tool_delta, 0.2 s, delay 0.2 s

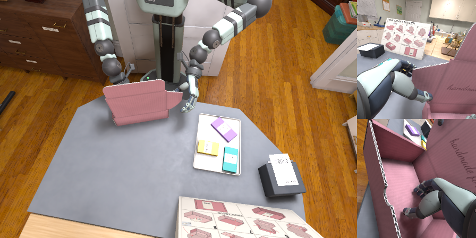R -156 741 459, -2 100 2, 67 3 -74, 47, tips 13 10 104, 17 69 105, 3 70 105, -11 69 102. L 27 621 404, -70 57 -44, -54 -1 84, 66, tips 12 0 105, 18 -79 105, 3 -79 106, -11 -79 102. Base. Camera 765, 4 88 47, 100 -5 0

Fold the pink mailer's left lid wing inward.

R500500520500500500501t500500500i500500500m500500500r500500500 L500501499500500500501t500499500i500500500m500500500r500500500 B500500500
